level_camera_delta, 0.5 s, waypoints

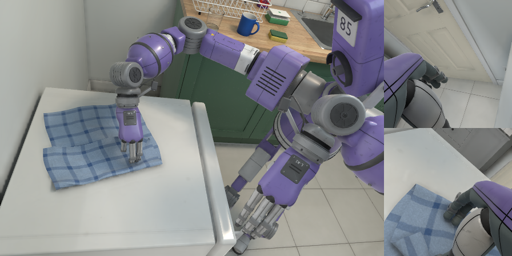R -34 645 498, 0 100 1, 28 1 -96, 55, tips 15 14 125, 24 85 125, 6 83 125, -10 40 66. L 234 441 251, 0 100 0, 61 0 79, 96, tips 15 12 123, 21 -106 124, 4 -106 125, -13 -107 122. Camera 1510, 17 71 69, 97 -23 0

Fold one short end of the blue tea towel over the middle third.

R498501508500500500518t500490499i500505501m500512500r500500500 L500500500
